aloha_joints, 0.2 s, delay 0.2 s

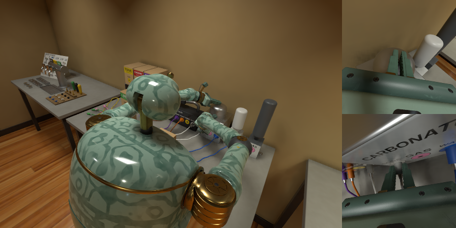R joints 96 3 -96 63 75 -60 94, 693 56 64, 56 27 -79, 0 -95 -32, 16. L joints 100 18 -84 58 107 -24 -11, 789 14 253, 68 -67 -30, -71 -71 0, 6. Torso joints 222. Base. Camera -184 -298 732, 70 49 -51, 59 -80 4
[1.745, 0.321, -1.465, 1.005, 1.869, -0.416, -0.200, 0.06, 1.669, 0.061, -1.671, 1.100, 1.316, -1.048, 1.635, 0.15, 0.222, 0.000, 0.000, 0.000]

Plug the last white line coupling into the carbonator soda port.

[1.732, 0.298, -1.468, 0.962, 1.892, -0.462, -0.218, 0.07, 1.668, 0.054, -1.668, 1.083, 1.322, -1.044, 1.621, 0.00, 0.221, 0.000, 0.000, 0.000]
